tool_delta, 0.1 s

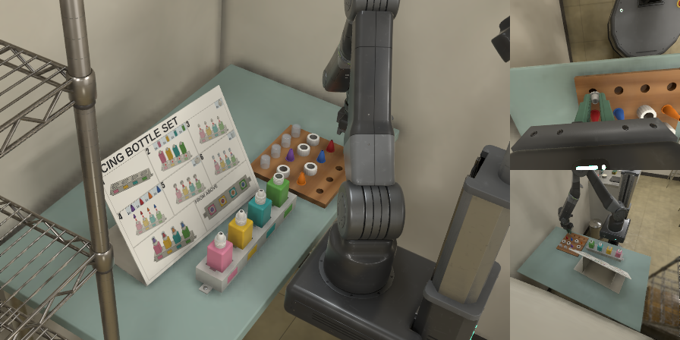R 331 1190 1485, 0 100 0, -52 0 -85, 15. Base. Camera 1242, 4 65 76, 100 -6 0

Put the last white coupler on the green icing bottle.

R493529466500500500485 B500500500
